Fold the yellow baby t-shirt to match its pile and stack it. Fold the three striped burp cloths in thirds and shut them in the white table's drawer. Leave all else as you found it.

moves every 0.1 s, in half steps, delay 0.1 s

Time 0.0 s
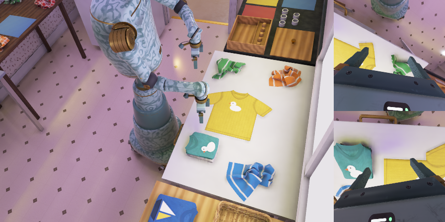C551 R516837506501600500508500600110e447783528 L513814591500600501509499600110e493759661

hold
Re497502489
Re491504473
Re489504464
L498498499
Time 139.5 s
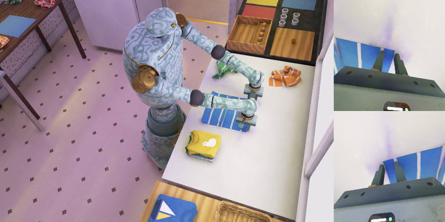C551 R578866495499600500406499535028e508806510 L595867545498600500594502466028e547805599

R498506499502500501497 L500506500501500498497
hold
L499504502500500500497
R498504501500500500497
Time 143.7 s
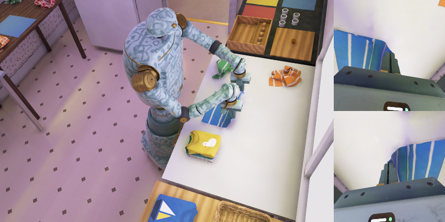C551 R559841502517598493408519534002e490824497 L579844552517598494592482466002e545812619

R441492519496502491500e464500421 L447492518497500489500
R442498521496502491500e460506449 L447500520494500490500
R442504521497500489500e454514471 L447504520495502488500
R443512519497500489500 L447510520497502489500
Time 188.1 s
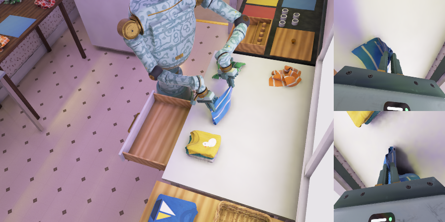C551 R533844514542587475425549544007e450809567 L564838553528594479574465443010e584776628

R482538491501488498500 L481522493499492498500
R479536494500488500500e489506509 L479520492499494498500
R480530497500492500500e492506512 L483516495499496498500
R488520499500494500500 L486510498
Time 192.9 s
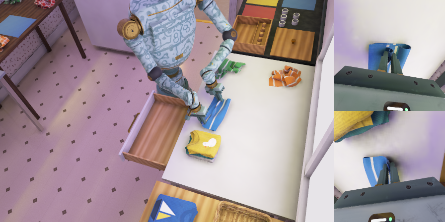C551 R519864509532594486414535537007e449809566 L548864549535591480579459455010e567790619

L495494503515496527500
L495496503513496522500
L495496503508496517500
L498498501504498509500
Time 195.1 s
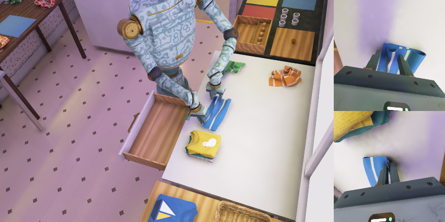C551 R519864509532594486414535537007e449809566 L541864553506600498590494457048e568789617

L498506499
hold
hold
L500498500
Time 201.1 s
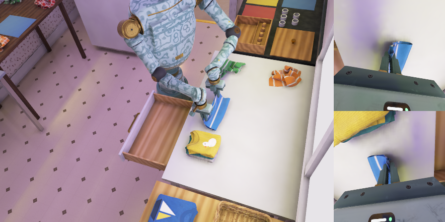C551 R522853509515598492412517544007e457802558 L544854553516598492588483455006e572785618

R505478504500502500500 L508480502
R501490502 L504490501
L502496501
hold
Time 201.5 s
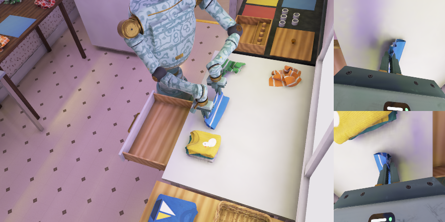C551 R523849509515598492412517545007e457802557 L545850553515599492588483455006e574783619

hold
R500486508500506500500e494504498 L509486507501506498500
R503470518499510498500e493506502 L518470511499512498500
R505458526499516498500 L527456516499516498500
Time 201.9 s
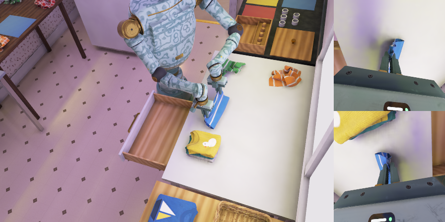C551 R523847510515598491414518548007e457802557 L546849553516598492586482453006e575783619

R505452535499520498500 L532448519499518498500
R503452540499520498500 L532452519499520498500
R501458542497522497500 L533458517497522495500
R498466543497526497500 L531464517495526495500
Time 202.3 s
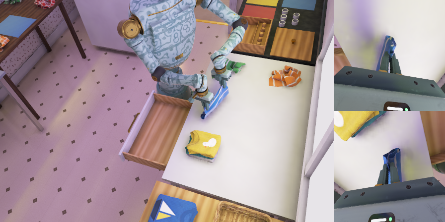C551 R524838518516598488421520558007e456804560 L553839557516598488579480441006e582777625

R495470546495530495500e491512526 L529466514495530495500
R492472550495530495500e484514520 L528472512495530495500
R490478549495530496500e479512509 L524478511495530495500
R491486541497524497500e482510503 L518484509495524496500
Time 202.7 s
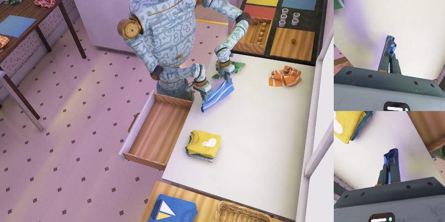C551 R523831528517597481436525573007e453807566 L559832560517597481564475427006e587773632

R492492529497518497500 L513490506497518497500
R496496515 L505496504
R498498506 L502498501
hold
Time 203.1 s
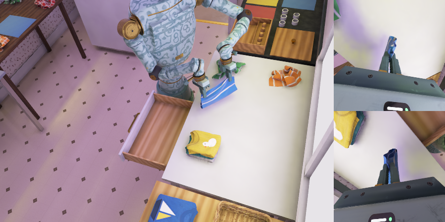C551 R521830533516596477445528579007e451808567 L561831561516596478555473421006e589772636

hold
hold
hold
Re496498484
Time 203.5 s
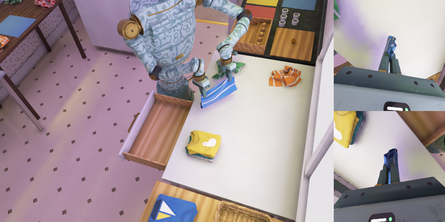C551 R521830533516596477445528579007e451808567 L562831561516596478555473421006e589772636

Re492496475
hold
hold
hold
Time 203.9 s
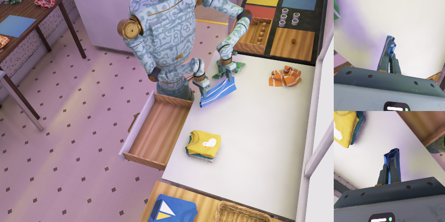C551 R521830533516596477445528579007e450808564 L561831561516596478555473421006e589772636

hold
B500500495
B501500486
B502501475
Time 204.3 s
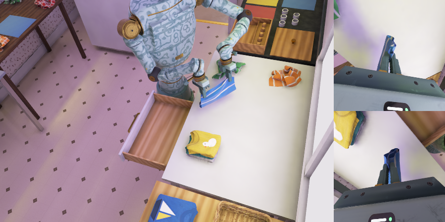C551 R520830532516596477446528580007e449808564 L560831559515596477554473420006e590772634

B502501465
B503501456
B504501447
B504501440
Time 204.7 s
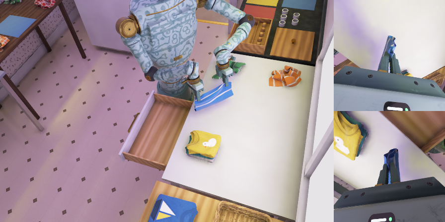C551 R511830526513596476455528585007e444808566 L554831549513596476545473415005e590772623

L500500500 B504501433
B504501427
B505501423
B505501420
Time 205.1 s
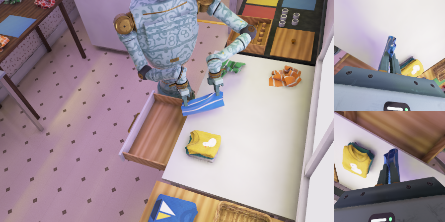C551 R491830518508596473473528592007e434808570 L538831532508596474527473408005e589772598

B506502418
B505502417
B505501419
B505501421
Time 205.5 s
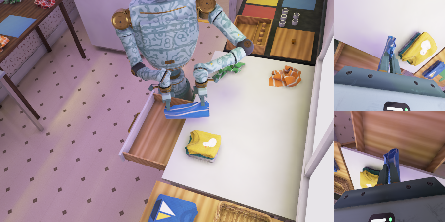C551 R466830514502596472496528596007e423808577 L514831516501596473504473404005e580772568

B505501425
B505501429
B504501436
B504501443
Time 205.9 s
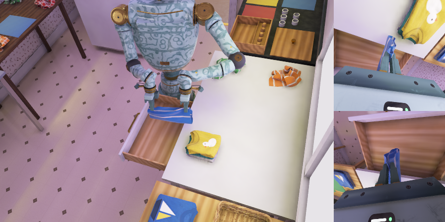C551 R442830515496596473517528595007e415808587 L490831506495596473483473405005e565772542

B503501451
B503501460
B502501469
B501501479
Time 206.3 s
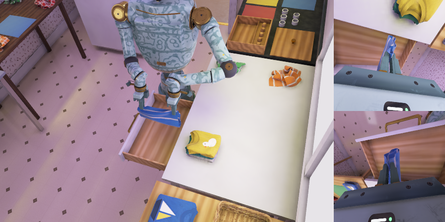C551 R427830519492596474530528591007e410808595 L474831503492596474470473409005e551772526

B500500490
hold
hold
hold
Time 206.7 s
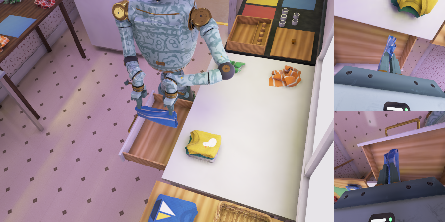C551 R426830519491596474532528591007e409808596 L472831503491596474468473409005e549772524

hold
hold
R499504502 L499504502
R500516500e498518499 L500516500e501518498
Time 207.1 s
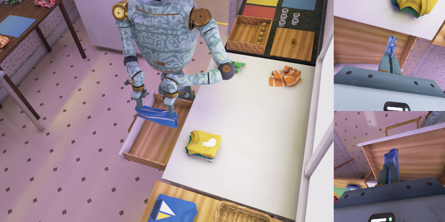C551 R426830519491596474532528591007e409808596 L472831503491596474468473409005e549772524

R500534500e497536497 L500534500e501536496
R500546500e497548497 L500546500e502546494
R500546500e498548499 L500546500e500546494
R499540502e495546496 L499540502e502544494
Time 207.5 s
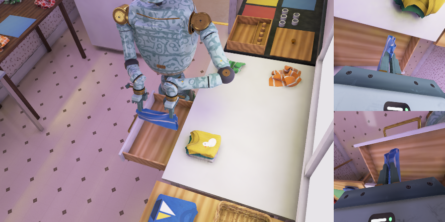C551 R426838519491596474532528591007e409814596 L472839503491596474468473409005e549778524

R499526502e491536493 L499524502e502534494
R500508500 L500508500
hold
hold
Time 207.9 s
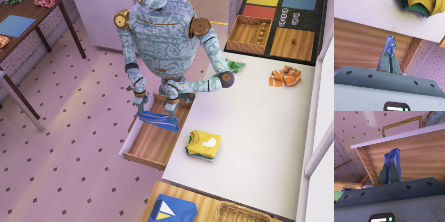C551 R426842519491596474532528591007e408822595 L472843503491596474468472409005e549785522

hold
hold
hold
hold
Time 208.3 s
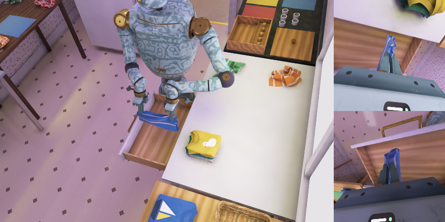C551 R426842519491596474532528591007e408821595 L472843503491596474468473409005e549785523

hold
hold
hold
hold
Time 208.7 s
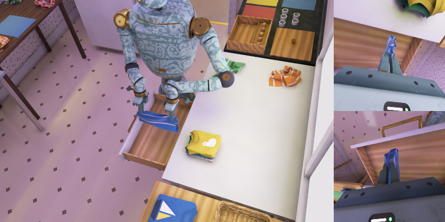C551 R426842519491596474532528591007e408821595 L472843503491596474468473409005e549785523

hold
hold
hold
hold
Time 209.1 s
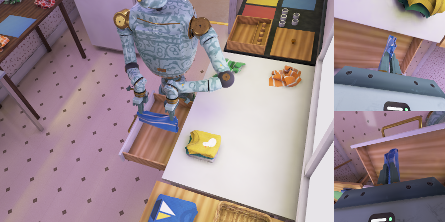C551 R426842519491596474532528591007e408821595 L472843503491596474468473409005e549785523

hold
hold
hold
hold
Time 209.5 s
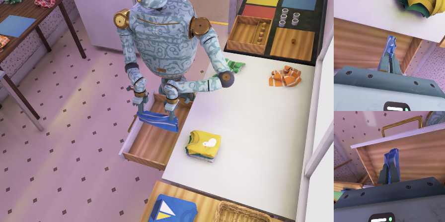C551 R426842519491596474532528591007e408821595 L472843503491596474468473409005e549785523

R492504485498500501500 L492502483496500499500
R482508466493500502500 L483506464492500498500
R473516447491502504500 L474514443487498496500
R468522435488502505500 L469520431485498496500
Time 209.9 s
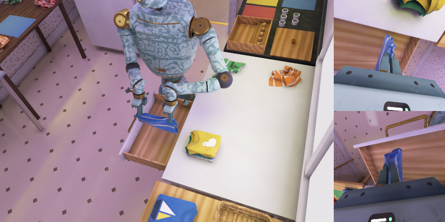C551 R423844513490595470532531589007e411821594 L468845496493595469468469411005e545786521

R467526433486502504500e514490479 L468526429483498493500
R467528433486502504500e508488477 L470528429481496493500
R467532431486502504500e501486473 L469532431483496495500
R469538431488500505500e486482467 L470538429483496495500
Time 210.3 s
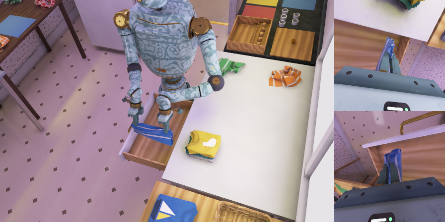C551 R417850500487592464532539587007e413819590 L463850483498592460468461413005e536788520

R470544429488500505500e487478463 L470546427485496494500
R469548431488500505500e496474462 L470550429485496494500
R476552445489500503500 L476552444485496494500
R482554460489500503500 L484554460485496494500
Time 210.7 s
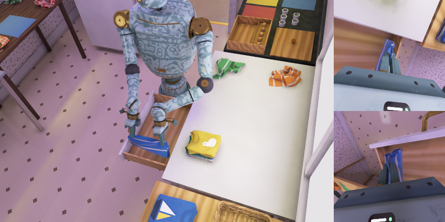C551 R411860485484589457531546583007e412814582 L456860468503587451469454416005e522791521

R491554481 L493556481489496495500
R499554498 L499558496493496496500
R501554504 L503556505497496495500
R503552511500500500500 L505552512499498496500
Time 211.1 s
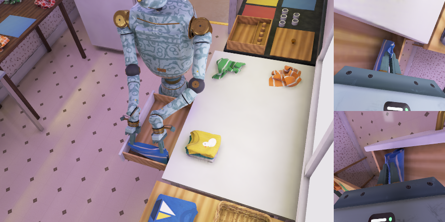C551 R409872482483587454530549582007e413811579 L455872465508584446470450419005e510795525

R507546521502500499500 L509548521502498494500
R512542530505500497500 L511542528504498493500
R514538533509500498500 L514538533508498494500
R513536535513500497500 L513536535510498493500
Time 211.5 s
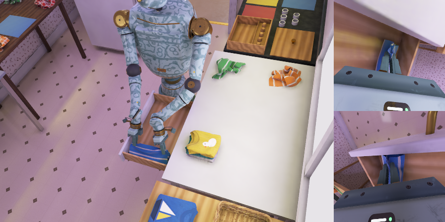C551 R411883487484589457531546583007e415812580 L457883470513585449469454417005e505800530

R511534534519500493500 L513536535517498490500
R511532534524500490500 L514532533524500490500
R509522527521500491500 L509522525521500491500
R507514519516500494500 L507516519516500494500
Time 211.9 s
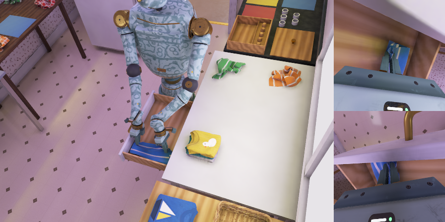C551 R413890494489595470533532589007e415809577 L459890477519590461467469411005e500801533

R503508511
L501502504502500499500
hold
L502498501
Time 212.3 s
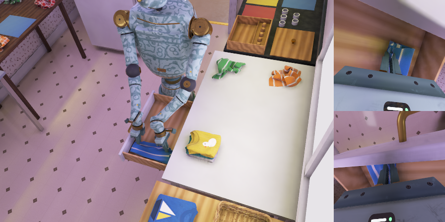C551 R414891495491596474533528590007e415808576 L460891478520591465467472410005e499801533

hold
hold
hold
R502496507509500498523 L503498505507500498525
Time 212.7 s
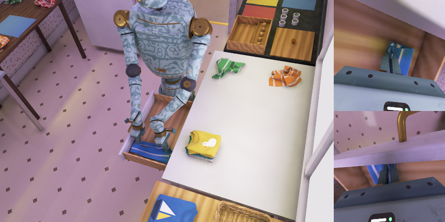C551 R414891495491596474533528590007e415808576 L460891478520591465467472410005e499801533

R506494514516500496500 L505496512514500496500
R511492522516500494500 L507496521516500494500
R513496528517502492500 L511496528514500494500
R512496532514500494500 L514496533512500493500
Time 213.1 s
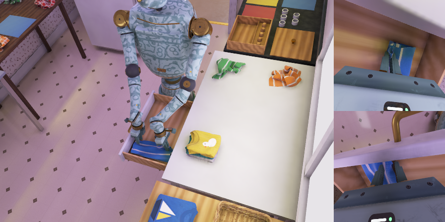C551 R415890499494598483534518592030e415807574 L461891481523594473466482408005e498801533

R514496533509500496500 L513496535512500495500
R513496537507500498500 L515496537509500496500e534504491
R512494539507500498500e494530538 L514492539
R512486539e489530540 L515486537504500499500
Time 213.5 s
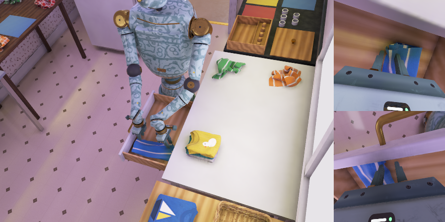C551 R418889506497599490535510593030e416811579 L464890489526594480465489407030e504802532

R515478537502500499500e493528542 L515478537
R512462532e496524538 L514460533504500501500
R509450525e491520531 L511450528503500503500
R508450517e490514520 L508450517503500505500
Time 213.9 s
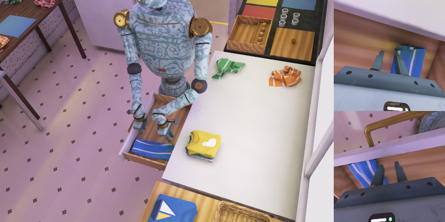C551 R421883513497600492535509593030e414817588 L467883496525595482465491407030e514802530

R506462510 L504460509
R501478504 L501476504
hold
hold
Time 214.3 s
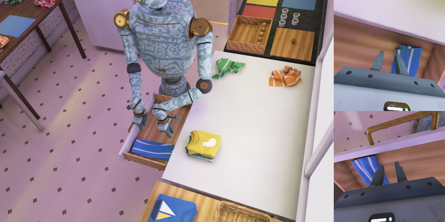C551 R421876515497600492534509593030e412819591 L467877498523596483465491407030e521801528

hold
R496504486502500499495 L499504489502500499495
R490512470504500499500 L496510476504500499500
R484520454507500498500 L494518463507500498500
R481526449509502498500 L493524459507500496500
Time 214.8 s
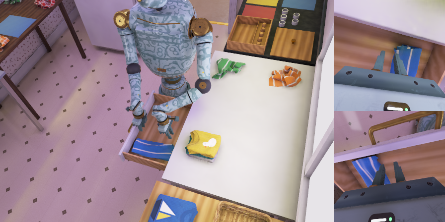C551 R421877512498600494534507594025e413817587 L467878495524596484465493406025e519801528

R482526451507502498500 L490524462507500498500
R483524458505500497500 L491524466507500498500
R488518468 L492524471
R498510485501500498500e495406428 L489526474
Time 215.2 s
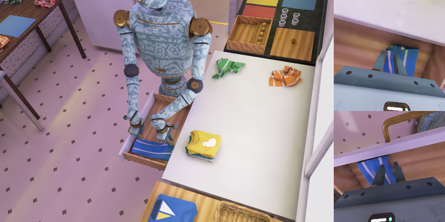C551 R416883502499600500535500594025e413803570 L465883487526596490465500406025e506799529

Re499442460 L491522479
R501498502
L499502498
hold
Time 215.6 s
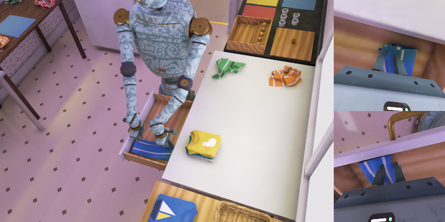C551 R416885500500600500535500593025e412790561 L464887483526596491466501406025e494797532

hold
hold
R499500502
R499502502 L502502501
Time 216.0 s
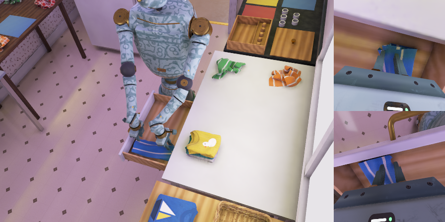C551 R416885500500600500535500594025e412790560 L464887483526596491465500406025e494797532

R501502502
hold
hold
R500500500500498500540 L499500502500500500540
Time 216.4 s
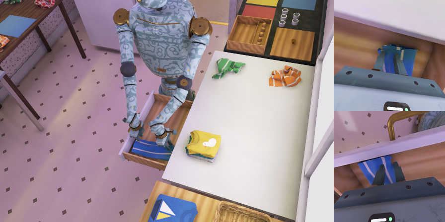C551 R416885500500600500535500594025e412790561 L464888483526596491465500406025e494797532

R499500502500500500540 L499500502500500500540
R499500502500500500537 L500500500500500500539
R502500501 L500500500
R502500501 L500500500
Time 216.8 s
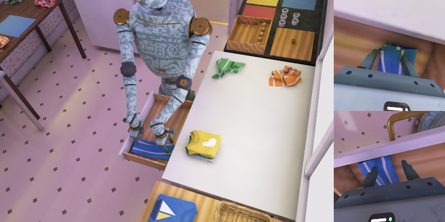C551 R416885500500600500535500594066e413791561 L464888483526596491465500406066e493797532

R501500502
L502500501
hold
R500500500
L500500500
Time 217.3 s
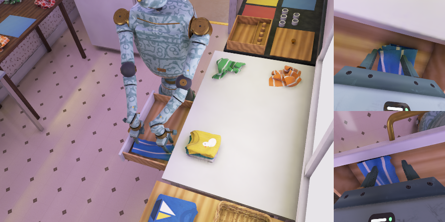C551 R416885500500600500535500594066e413791561 L464888483526596491465500406066e493797532

hold
hold
hold
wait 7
R499490498500500500460e500528516 L499488502500500500460
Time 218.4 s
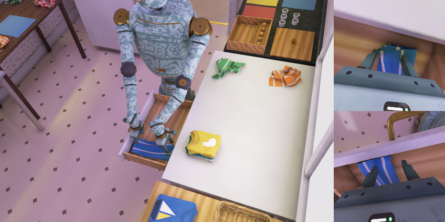C551 R416886500500600500535500594066e413791561 L464888483526596491465500406066e492797533

R499480496500500500460e499550533 L499474502500500500460
R499468498500500500473e501548534 L501460502500500500470
R497462497e500532523 L501452502
R497458495e498518514 L499448502
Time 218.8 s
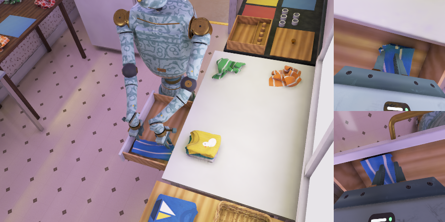C551 R416879499500600500535500594025e412800567 L464881483526596490465500406025e502797528

R497460495e496512507 L499450502
R497466495501500502500e497506503 L500460500
R499476498e498502501 L499472502
L499486502
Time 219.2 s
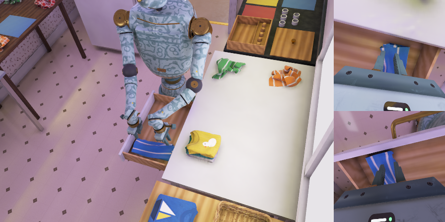C551 R416873498500600500535500594025e412802569 L464873483526596490465500406025e507796526

hold
hold
R500498500
R500500500
R500510500e498512499 L502510501e503522505
